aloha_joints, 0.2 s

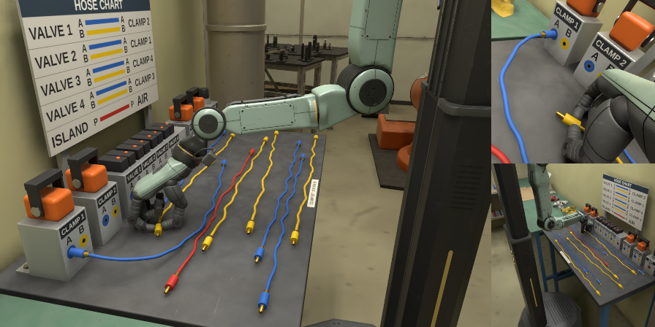R joints -17 -6 90 15 -49 -9, 489 201 -5, -6 16 -98, 92 39 0, 0, tips 22 42 126, 25 69 129, 8 53 78, -14 50 70. Torso joints 830. Base. Camera 154 866 462, 19 -90 -39, -98 -21 0
[-0.299, -0.100, 1.579, 0.267, -0.853, -0.154, 0.00, 0.022, 0.042, 0.126, 0.025, 0.069, 0.129, 0.008, 0.053, 0.078, -0.014, 0.050, 0.070, 0.830, 0.000, 0.000, 0.000]

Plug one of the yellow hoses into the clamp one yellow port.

[-0.306, -0.106, 1.621, 0.247, -0.889, -0.122, 0.00, 0.026, 0.061, 0.116, 0.029, 0.050, 0.118, 0.008, 0.053, 0.077, -0.014, 0.051, 0.067, 0.830, 0.000, 0.000, 0.000]
